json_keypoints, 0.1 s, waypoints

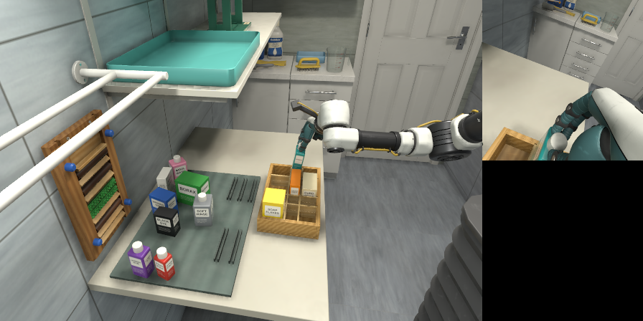R 394 -558 167, 32 -16 -93, -17 -98 10, 16, tips 15 28 124, 24 58 126, 7 59 125, -10 43 56, -22 42 51. Base. Camera 518 379 696, 7 -84 -54, -100 -7 -2
{"arm": {"points": [355.2, -538.9, 279.2, 397.1, -540.0, 165.3, 390.9, -575.2, 169.0], "thumb": [14.7, 27.9, 124.3], "index": [23.7, 58.4, 125.8], "middle": [6.7, 59.4, 125.2], "ring": [-9.8, 42.9, 55.7], "little": [-21.8, 42.1, 50.6]}, "base": [0.0, 0.0, 0.000]}

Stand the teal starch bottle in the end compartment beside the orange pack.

{"arm": {"points": [354.8, -538.0, 272.2, 395.3, -545.4, 158.9, 391.7, -566.6, 161.1], "thumb": [17.0, 46.2, 118.7], "index": [21.7, 48.3, 122.3], "middle": [5.7, 51.9, 121.6], "ring": [-9.9, 43.2, 55.6], "little": [-21.4, 41.7, 50.8]}, "base": [0.2, -0.2, 0.000]}
